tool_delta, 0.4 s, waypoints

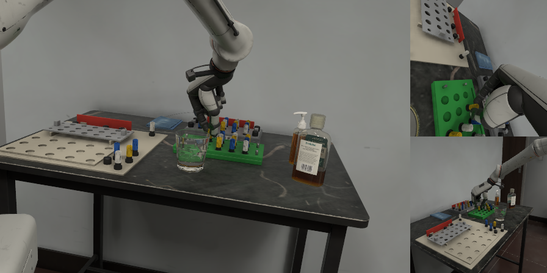R 36 268 1034, 24 96 16, -53 -1 85, 1, tips 21 48 176, 23 80 179, 9 62 99, -14 58 88, -30 57 80. Base. Camera 1078, 2 27 96, 100 -9 0

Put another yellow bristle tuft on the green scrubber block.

R500499501500500500499t501501500i500499500m500500499r500500499l501500500 B500500500
